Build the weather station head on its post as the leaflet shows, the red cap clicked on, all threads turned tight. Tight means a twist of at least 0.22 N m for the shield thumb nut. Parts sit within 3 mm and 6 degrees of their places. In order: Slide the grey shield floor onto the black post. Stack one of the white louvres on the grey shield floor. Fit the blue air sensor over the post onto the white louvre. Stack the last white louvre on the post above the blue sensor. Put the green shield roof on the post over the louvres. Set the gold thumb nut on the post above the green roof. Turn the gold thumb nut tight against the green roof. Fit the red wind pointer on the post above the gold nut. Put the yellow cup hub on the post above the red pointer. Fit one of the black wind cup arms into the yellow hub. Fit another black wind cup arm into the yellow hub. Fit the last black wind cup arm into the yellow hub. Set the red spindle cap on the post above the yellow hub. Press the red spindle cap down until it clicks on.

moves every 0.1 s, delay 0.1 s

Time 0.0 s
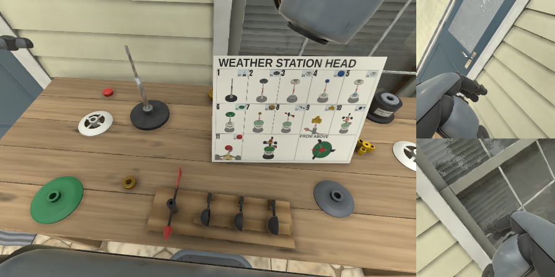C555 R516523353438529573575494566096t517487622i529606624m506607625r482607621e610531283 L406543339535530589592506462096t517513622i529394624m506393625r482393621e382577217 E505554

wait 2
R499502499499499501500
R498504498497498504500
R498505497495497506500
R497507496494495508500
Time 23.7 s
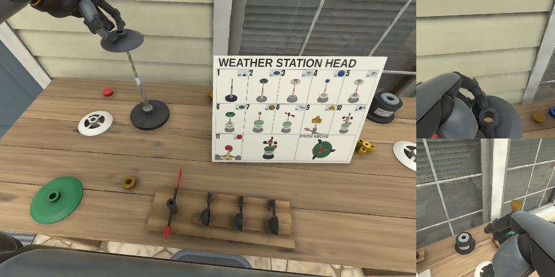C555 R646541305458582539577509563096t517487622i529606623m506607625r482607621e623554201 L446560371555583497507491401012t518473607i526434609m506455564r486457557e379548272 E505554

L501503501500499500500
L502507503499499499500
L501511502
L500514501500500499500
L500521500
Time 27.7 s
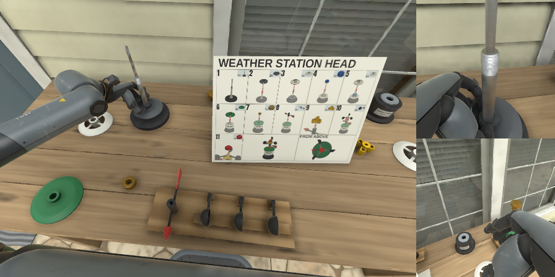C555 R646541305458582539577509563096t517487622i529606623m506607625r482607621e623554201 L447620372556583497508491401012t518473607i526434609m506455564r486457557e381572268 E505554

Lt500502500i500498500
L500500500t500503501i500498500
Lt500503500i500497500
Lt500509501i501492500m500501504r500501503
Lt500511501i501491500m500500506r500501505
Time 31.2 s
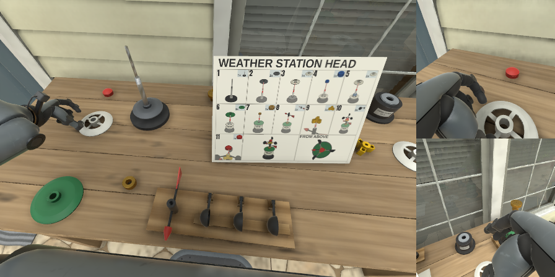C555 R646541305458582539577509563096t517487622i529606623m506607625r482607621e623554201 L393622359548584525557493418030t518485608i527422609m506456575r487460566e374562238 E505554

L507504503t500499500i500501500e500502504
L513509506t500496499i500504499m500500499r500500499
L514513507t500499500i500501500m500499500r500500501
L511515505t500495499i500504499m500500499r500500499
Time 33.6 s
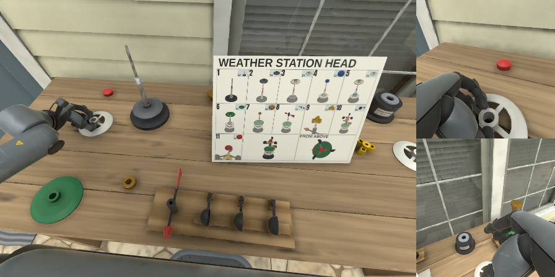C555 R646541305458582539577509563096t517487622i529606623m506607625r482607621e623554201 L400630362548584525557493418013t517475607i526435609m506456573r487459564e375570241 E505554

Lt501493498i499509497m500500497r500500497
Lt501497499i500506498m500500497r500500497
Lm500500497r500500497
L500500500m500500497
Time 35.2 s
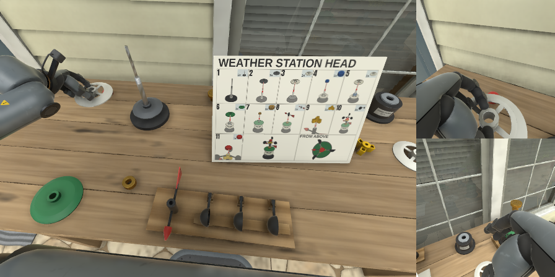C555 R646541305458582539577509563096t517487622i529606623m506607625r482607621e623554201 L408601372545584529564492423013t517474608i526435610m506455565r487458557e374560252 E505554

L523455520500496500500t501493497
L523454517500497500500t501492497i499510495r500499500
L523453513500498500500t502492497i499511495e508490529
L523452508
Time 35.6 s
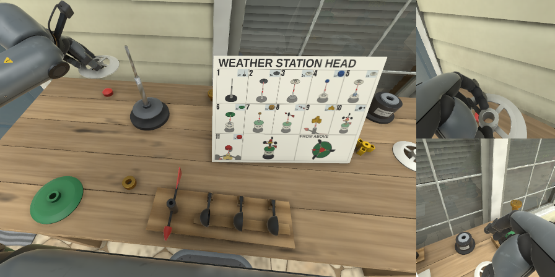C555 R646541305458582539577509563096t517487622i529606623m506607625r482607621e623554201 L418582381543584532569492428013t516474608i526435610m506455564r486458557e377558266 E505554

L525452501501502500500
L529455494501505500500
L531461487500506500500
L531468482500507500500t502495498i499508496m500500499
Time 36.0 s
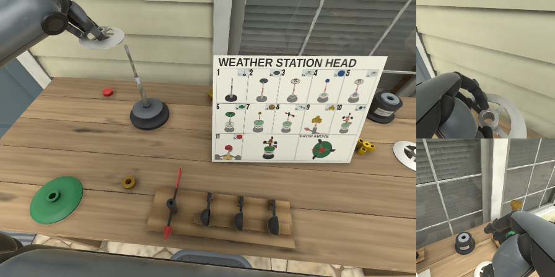C555 R646541305458582539577509563096t517487622i529606623m506607625r482607621e623553201 L430562382544584531567493426012t516474608i526436610m506455564r486457557e380553275 E505554

L528479481500507499500t502497498i499506497
L524490483500506499500
L520502486500505500500t502497498m500500501
L516512488500504500500r500501500
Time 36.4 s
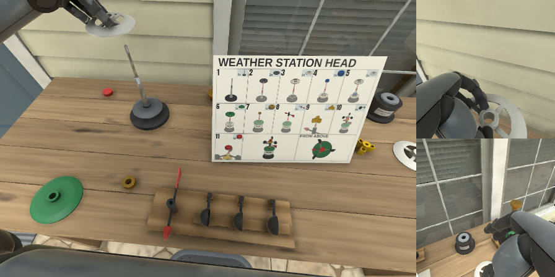C555 R646541305458582539577509563096t517487622i529606623m506607625r482607621e623553201 L442552374547584527560493420013t517474608i526435610m506455563r486457557e381551278 E505554

L510519493
L504519497
L502513499
hold
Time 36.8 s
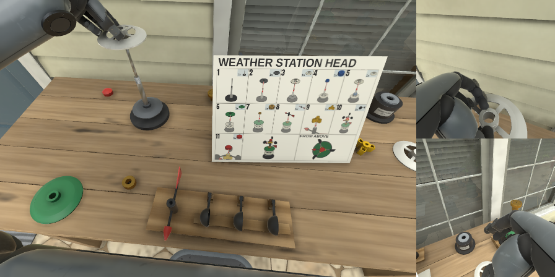C555 R646541305458582539577509563096t517487622i529606623m506607625r482607621e623553201 L447559371548584526557493418013t517474608i526435610m506455564r486458557e380553276 E505554

hold
hold
L498503501500500499500e498498496
L497507502500500498500
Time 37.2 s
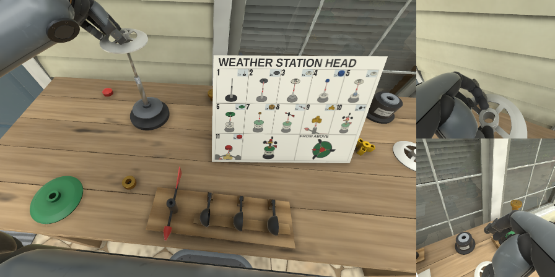C555 R646541305458582539577509563096t517487622i529606623m506607625r482607621e623553201 L447560371548584526557493418013t517474608i526435610m506455564r486458557e380554276 E505554

L498511501
L499516500
L500523500
L500529500
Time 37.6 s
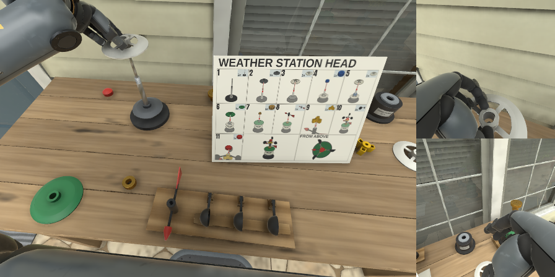C555 R646541305458582539577509563096t517487622i529606623m506607625r482607621e623554201 L446564371549583526557492418013t517474608i526435610m506455564r486458557e379555274 E505554

L500533500
L500533500
L500529500
L500523499
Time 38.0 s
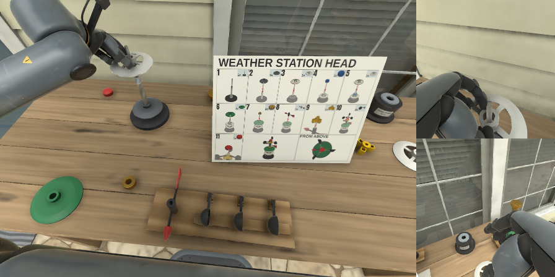C555 R646541305458582539577509563096t517487622i529606623m506607625r482607621e623554201 L446578371549583526557492418013t517474608i526435610m506455564r486458557e379560271 E505554

L500515499
L500509500
L500506500
L500506500
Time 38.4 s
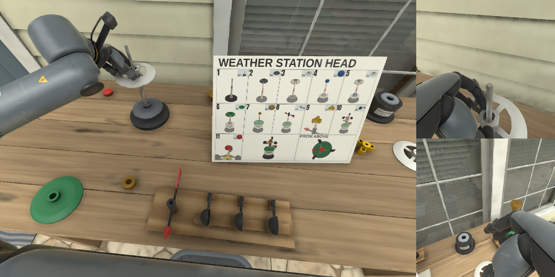C555 R646541305458582539577509563096t517487622i529606623m506607625r482607621e623554201 L446586371549583526557492418013t517474608i526435610m506455564r486458557e379563270 E505554

L500505500
L500504500
L500502500
hold
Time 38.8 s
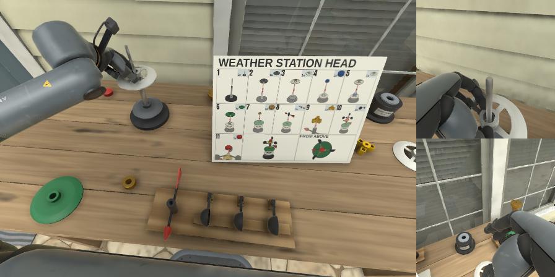C555 R646541305458582539577509563096t517487622i529606623m506607625r482607621e623554201 L446588371549583526557492418013t517474608i526435610m506455564r486458557e379564269 E505554

hold
L500505500
L500512500
L500521500
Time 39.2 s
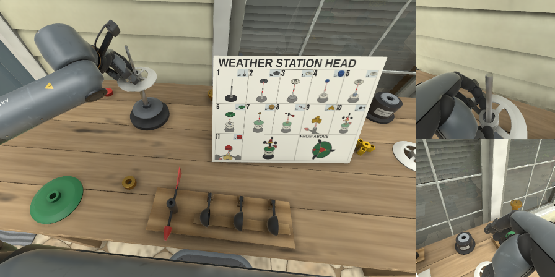C555 R646541305458582539577509563096t517487622i529606623m506607625r482607621e623554201 L446590371549583526557492418013t517474608i526435610m506455564r487458557e379565269 E505554

L500527500e500509495
L500533500e501511495
L500534500
L500531499
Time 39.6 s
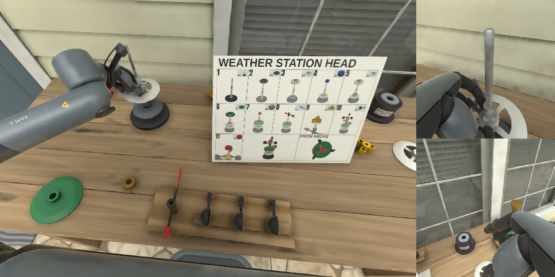C555 R646541305458582539577509563096t517487622i529606623m506607625r482607621e623554201 L446600371549583526557492418013t517474608i526435610m506455564r486458557e380569268 E505554

L500526499
L500518500
L500511500
L500507500
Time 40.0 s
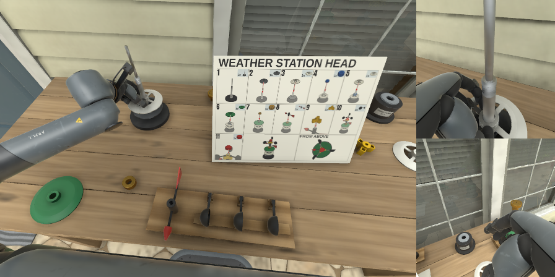C555 R646541305458582539577509563096t517487622i529606623m506607625r482607621e623554201 L447611371549583526557492418013t517474608i526435610m506455564r486458557e381574266 E505554

L500506500
hold
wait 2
Lt501498499i500503498
Lt501500500i500501500
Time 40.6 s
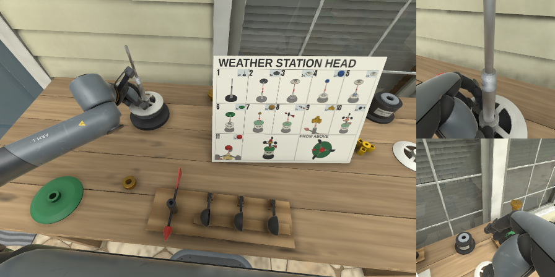C555 R646541305458582539577509563096t517487622i529606623m506607625r482607621e623554201 L447614371549583526557492418013t517474608i526435610m506455564r486458557e381576266 E505554

Lt500501500i500499500
Lt500502500i500498500
Lt499503500i500497500
Lt499504500i500497500
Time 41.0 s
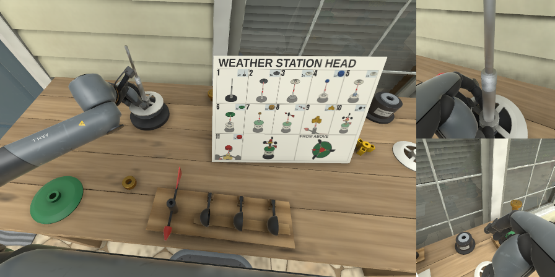C555 R646541305458582539577509563096t517487622i529606623m506607625r482607621e623554201 L446614371549583526557492418015t518475608i526434610m506455564r486458557e381576266 E505554

Lt500507500i501492500m500501504r500501504
Lt500504499m500501507r500501505
Li500495499m500501507r500501505
Li500499499m500500506r500501505
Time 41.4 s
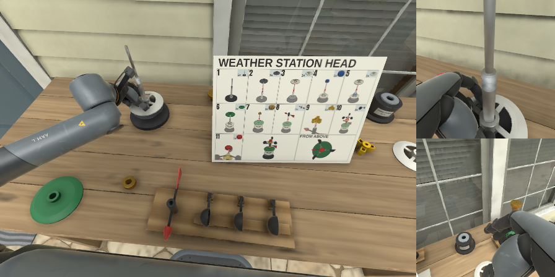C555 R646541305458582539577509563096t517487622i529606623m506607625r482607621e623554201 L446614371549583526557492418024t517482608i526427610m506456568r487459560e381576266 E505554

Lm500500504r500501505
Lm500500503
hold
L500499500r500500501
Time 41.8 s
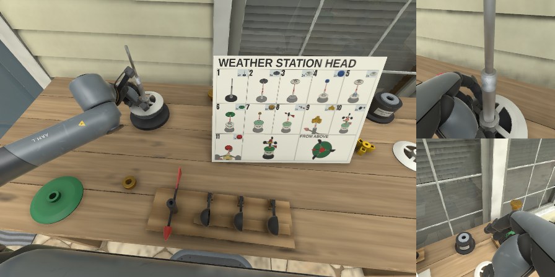C555 R646541305458582539577509563096t517487622i529606623m506607625r482607621e623554201 L446614371549583526557492418024t517482607i526426609m506457574r487460566e381576266 E505554

R494502503500499500500 L498494499
R483505509500498500500 L495484496
R472510515500497500500 L487479491
R465514519500496500500 L479479484
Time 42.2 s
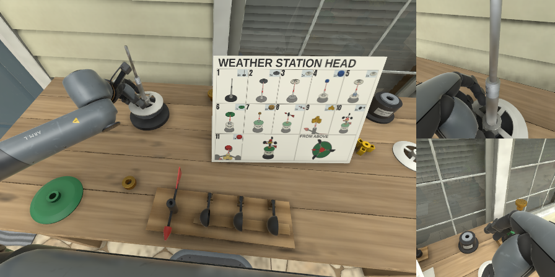C555 R643542307458582539576509565096t517487622i529606623m506607625r482607621e623554201 L445611371549583526557492418024t517482607i526426609m506457574r487460567e380574265 E505554

R463514521500495500500e502495503 L475482483500499499500e485466474
R462512524500495500500e503491506 L474486487500496499500
R461509526500495501500e505487511 L473490496500492500500
R461505528500496501500 L470496507500487500500
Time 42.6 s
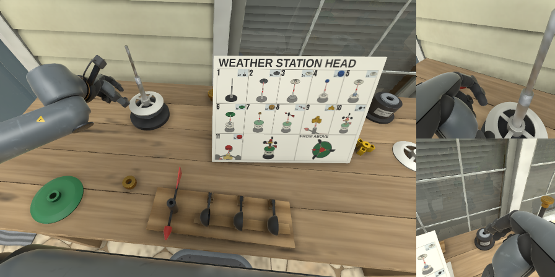C555 R628548316455582536571509570096t517487622i529606623m506607625r482607621e624552203 L435603365549583527559492420024t517482607i526426609m506457574r487460567e375561256 E505554

R460499527500498500500 L466499513500483500500
R459494524 L464500514500482500500
R459490521 L463500514500481500500e502503506
R460488517 L462500516501481500500
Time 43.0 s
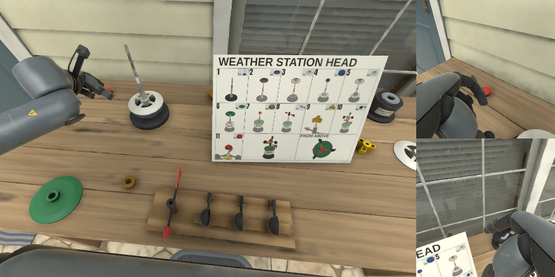C555 R608547329454582534568509572096t517487622i529606623m506607625r482607621e626544210 L419601370541583539578491438024t517482607i526426609m506457575r487460567e375561255 E505554

R464488514 L464500518501482500500
R470490512 L468502516500484500500
R480494508 L477500511500488500500
R491498503 L490500504
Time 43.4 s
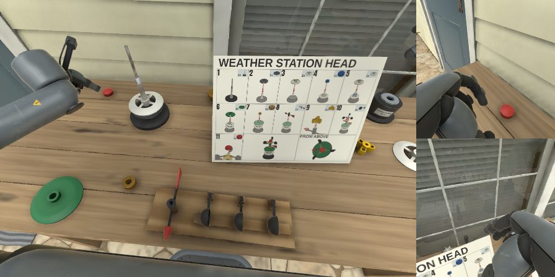C555 R593543335454582534568509572096t517487622i529606623m506607625r482607621e627535219 L404602377530582548591491459024t517482607i526426609m506457575r487460567e376565259 E505554

L498499500
R501499499
hold
hold
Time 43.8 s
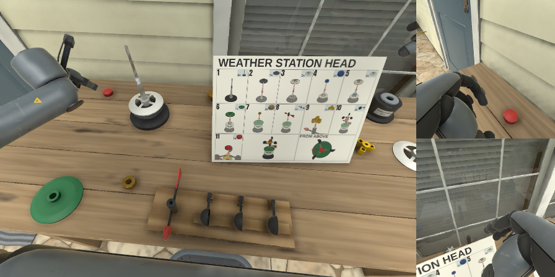C555 R592542335454582534568509572096t517487622i529606623m506607625r482607621e626534220 L402602378529582549592491462024t517482607i526426609m506457575r487460567e376566260 E505554

hold
R501495500e500494499 L501494500e500493500
R501486500e500485499 L501486500e500484500
R500480499e500479500 L500479500e500478500
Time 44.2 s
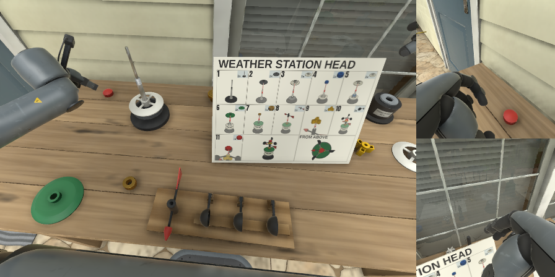C555 R592542335453582534568509572096t517487622i529606623m506607625r482607621e626535220 L402602377529582549592491461024t517482607i526426609m506457575r487460567e376566260 E505554

R499479499e500478500 L499479500e500478499
R500482500e500481500 L500482500e500482499
R500489500e500488500 L500490500e499489500
hold
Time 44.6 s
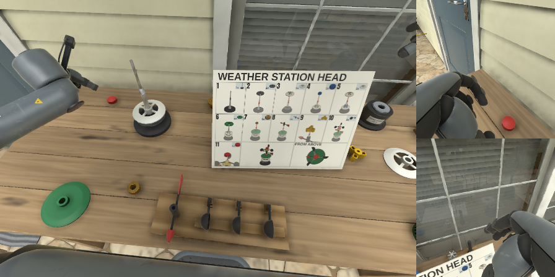C555 R592543335454582534568509572096t517487622i529606623m506607625r482607621e626535220 L402602378529582549592491461024t517482607i526426609m506457575r487460567e377566260 E505554

L500499500
hold
hold
hold
B500500501
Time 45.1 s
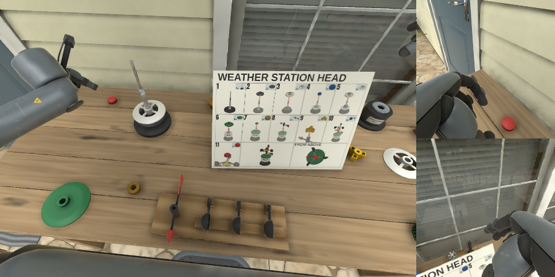C555 R592543335453582534568509572096t517487622i529606623m506607625r482607621e626534220 L402602378529582549592491461024t517482607i526426609m506457575r487460567e376565260 E505554

B500500506
B500500513
B500500521
B500500528
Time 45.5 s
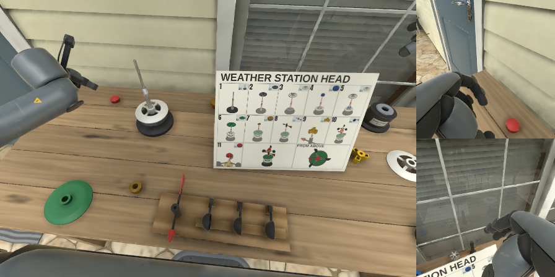C555 R592543335453582534568509572096t517487622i529606623m506607625r482607621e626534220 L402602378529582549592491461024t517482607i526426609m506457575r487460567e376565260 E505554

R499500501 L499500499 B500500534
B500500540
B500500545
L499500500 B500500551
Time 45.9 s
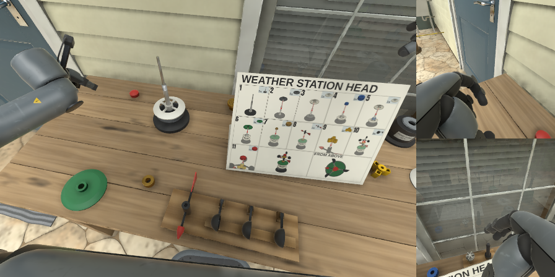C555 R592543336453582534568509572096t517487622i529606623m506607625r482607621e626534218 L402602377529582549592491461024t517482607i526426609m506457575r487460567e377565262 E505554

R499499500 B500500556
B500500561
L499500499 B500500566
B500500570
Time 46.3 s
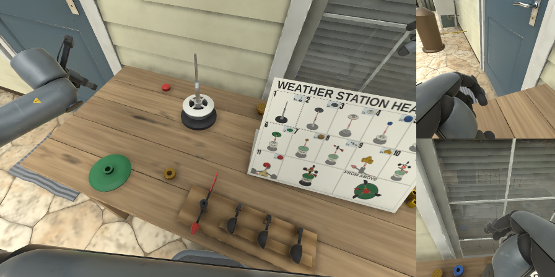C555 R592542336453582534568509572096t517487622i529606623m506607625r482607621e626534220 L402602377529582549592491461024t517482607i526426609m506457575r487460567e376565260 E505554

R499500500 B500500574
B500500577
L500500500500499500500 B500500580
B500500582
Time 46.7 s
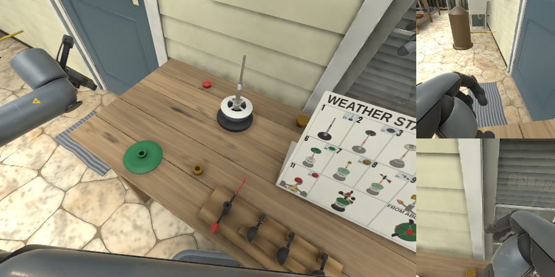C555 R591542336453582534568509572096t517487622i529606623m506607625r482607621e626534220 L402602377529582549592491461024t517482607i526426609m506457575r487460567e376565260 E505554

B500500584
L499500499 B500500585
B500500586
B500500586
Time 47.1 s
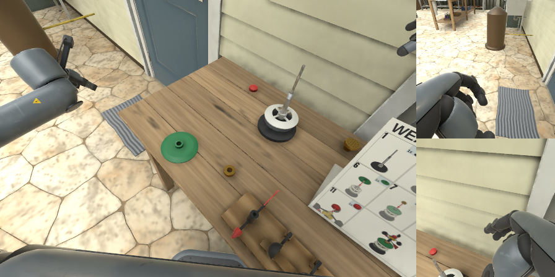C555 R591543336453582534568509572096t517487622i529606623m506607625r482607621e626534216 L402602377528582549592491462024t517482607i526426609m506457575r487460567e378565264 E505554

B500500586
B500500584
B500500582
B500500580
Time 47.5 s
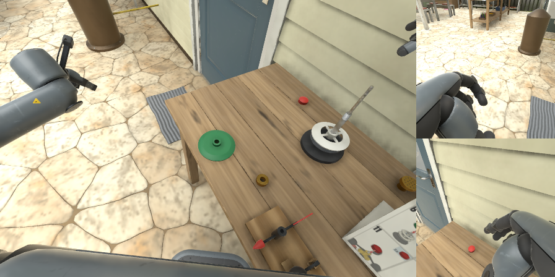C555 R591542336453582534568509572096t517487622i529606623m506607625r482607621e626533216 L402602377528582549592491462024t517482607i526426609m506457575r487460567e378565263 E505554

B500500578
B500500575
B500500571
L501499500 B500500566
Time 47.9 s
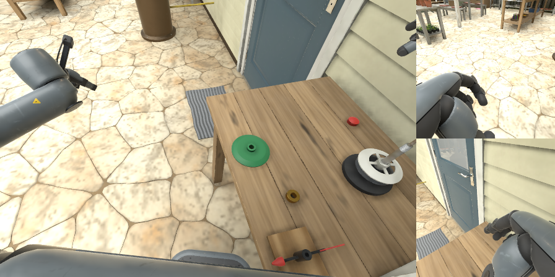C555 R591542336454582534568509572096t517487622i529606623m506607625r482607621e626533217 L402602377528582549592491462024t517482607i526426609m506457575r487460567e377565263 E505554

B500500562
R501500499 L501500500 B500500557
B500500551
B500500546
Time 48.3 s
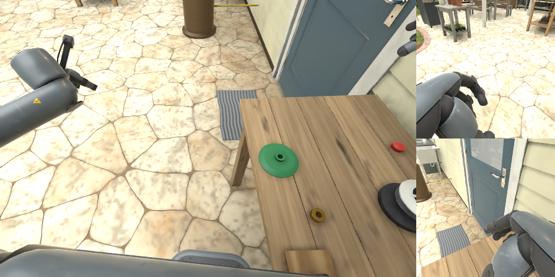C555 R591543336454582534568509572096t517487622i529606623m506607625r482607621e626534220 L402602377528582549592491462024t517482607i526426609m506457575r487460567e376565260 E505554

B500500540
L501499501 B500500534
R501500500 B500500527
L501500500 B500500521
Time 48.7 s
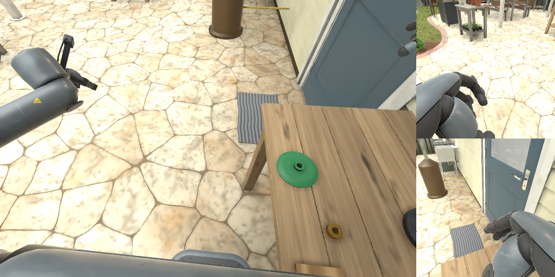C555 R592542336454582534568509572096t517487622i529606623m506607625r482607621e626534219 L402602377528582550592491462024t517482607i526426609m506457575r487460567e377565261 E505554

R501500499 B500500514
R501500499 L501500500500501500500 B500500507
B503500502
B512500500
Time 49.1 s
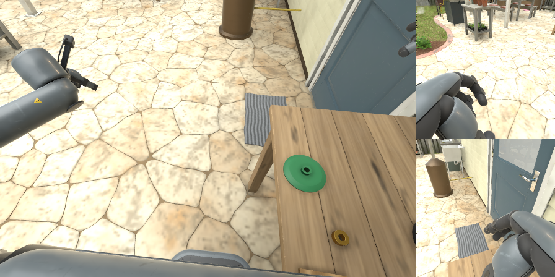C555 R592542335454582534568509572096t517487622i529606623m506607625r482607621e626534220 L402602377529582549592491461024t517482607i526426609m506457575r487460567e377565260 E505554

B524500499
B536500499
B547500499
B556500499
